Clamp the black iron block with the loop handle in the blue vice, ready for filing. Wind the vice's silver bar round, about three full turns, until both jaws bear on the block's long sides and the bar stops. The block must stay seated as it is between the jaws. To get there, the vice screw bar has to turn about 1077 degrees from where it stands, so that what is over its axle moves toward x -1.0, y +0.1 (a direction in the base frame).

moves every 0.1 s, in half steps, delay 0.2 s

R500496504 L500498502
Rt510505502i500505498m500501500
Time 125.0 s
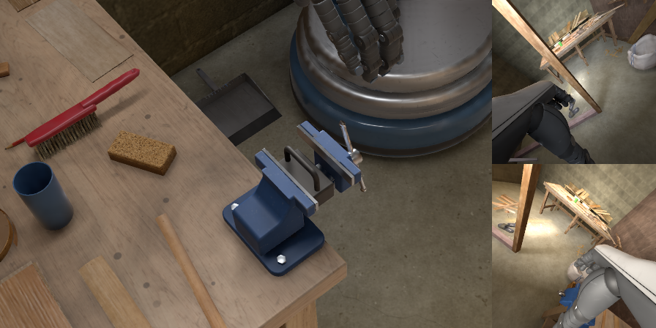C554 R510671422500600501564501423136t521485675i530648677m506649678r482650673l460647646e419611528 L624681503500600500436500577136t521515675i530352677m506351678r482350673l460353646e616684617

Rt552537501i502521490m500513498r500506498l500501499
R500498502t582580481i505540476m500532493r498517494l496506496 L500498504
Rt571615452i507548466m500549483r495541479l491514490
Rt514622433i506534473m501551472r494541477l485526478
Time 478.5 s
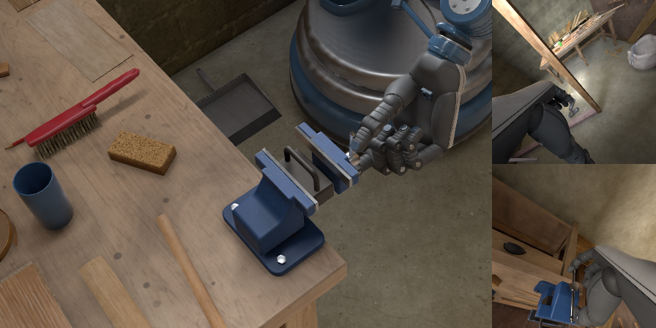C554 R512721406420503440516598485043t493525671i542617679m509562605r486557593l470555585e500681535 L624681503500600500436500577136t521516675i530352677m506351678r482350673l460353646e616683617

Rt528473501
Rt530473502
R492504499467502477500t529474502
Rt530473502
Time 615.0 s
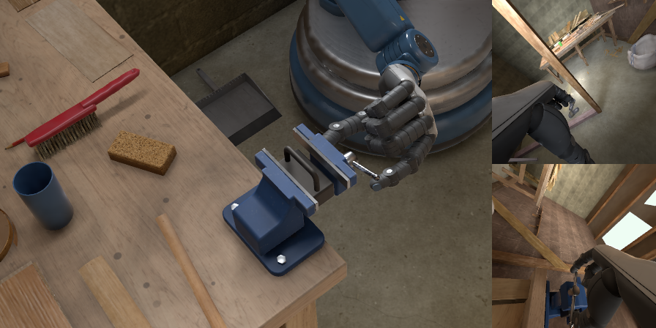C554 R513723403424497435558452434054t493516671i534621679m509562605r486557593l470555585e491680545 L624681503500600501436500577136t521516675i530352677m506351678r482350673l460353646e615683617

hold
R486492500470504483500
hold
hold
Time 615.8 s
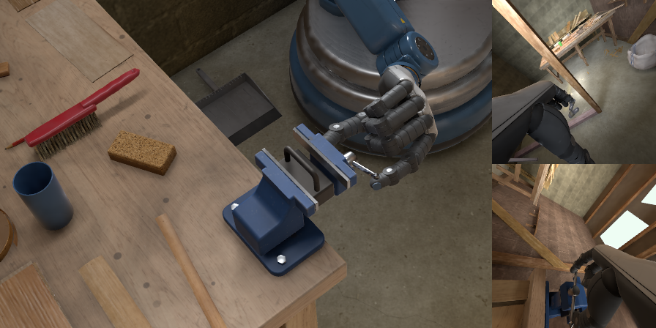C554 R513723403424497435557449435054t492516671i534620679m509562605r486557593l470555585e491680544 L624681503500600501436500577136t521516675i530352677m506351678r482350673l460353646e615683617

R486490500470504481500
hold
R486490500470502481500
Ri469510495
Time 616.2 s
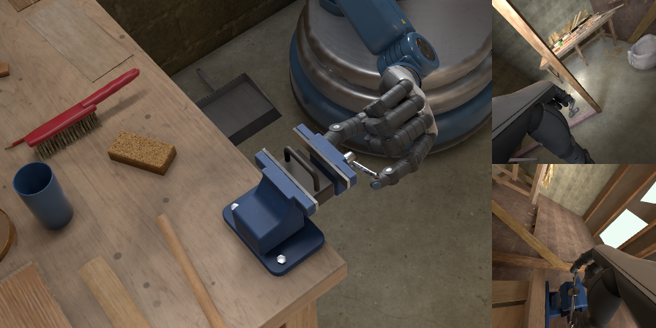C554 R513723403424497436556448436054t492516671i534620679m509562605r486557593l470555585e492680544 L624681503500600500436500577136t521516675i530352677m506351678r482350673l460353646e615683617

hold
R486490500470504481500
hold
hold
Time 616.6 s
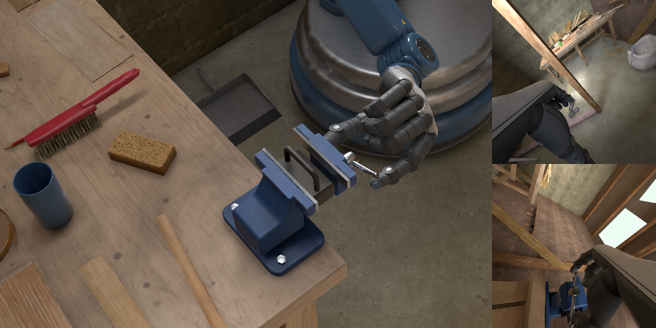C554 R513723403424497435556447436054t492515671i534620679m509562605r486557593l470555585e492680544 L624681503500600501436500577136t521516675i530352677m506351678r482350673l460353646e615683617

R486490501470502481500
hold
hold
R486490500470504481500
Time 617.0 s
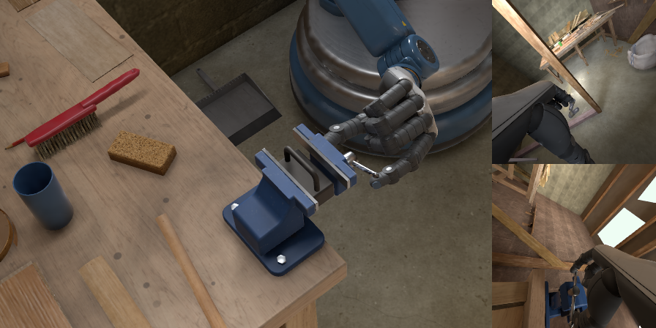C554 R513723403424497435556446437054t492515671i534620679m509562605r486557593l470555585e492680543 L624681503500600501436500577136t521516675i530352677m506351678r482350673l460353646e615683617

hold
R486490501470502481500
Ri469511495
hold
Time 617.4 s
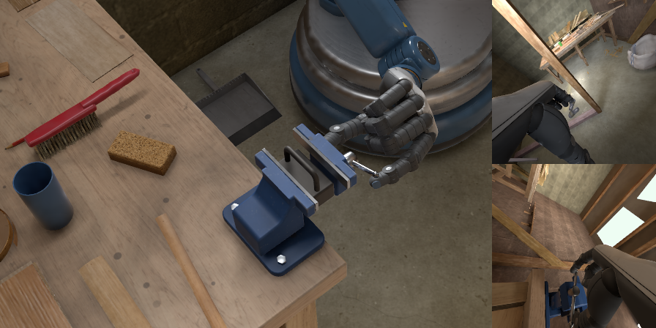C554 R513723403423496436555445437054t492515671i534620679m509562605r486557593l470555585e493680543 L624681503500600501436500577136t521516675i530352677m506351678r482350673l460353646e615683617

R486490501470504481500
R486490501470502479500
R486490500470502479500
Ri469511494
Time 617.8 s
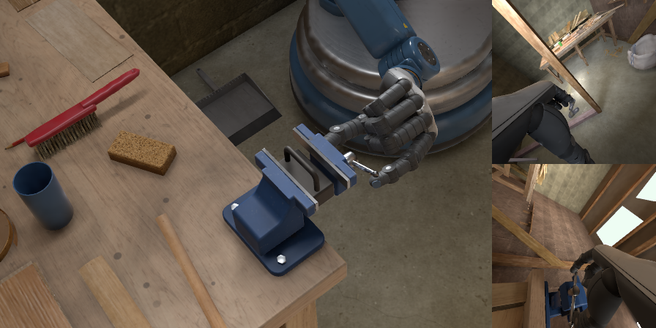C554 R513723403423496436555444438054t492516671i534621679m509562605r486557593l470555585e493680543 L624681503500600501436500577136t521516675i530352677m506351678r482350673l460353646e615683617

R486492500470504481500
hold
R486492501470502481500
R486492501470502481500
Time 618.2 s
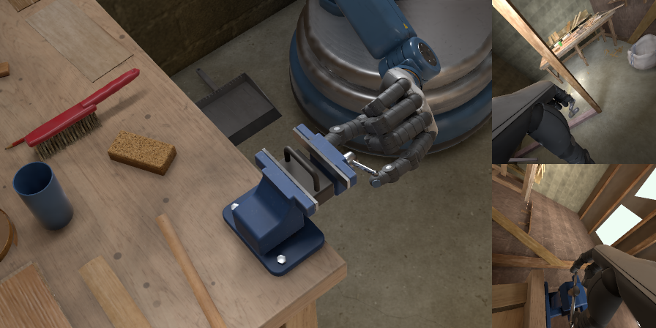C554 R513723403423497436554442439054t492515671i534620679m509562605r486557593l470555585e493680542 L624681503500600500436500577136t521516675i530352677m506351678r482350673l460353646e615683617

hold
R486492501470504481500
Ri469511495
hold
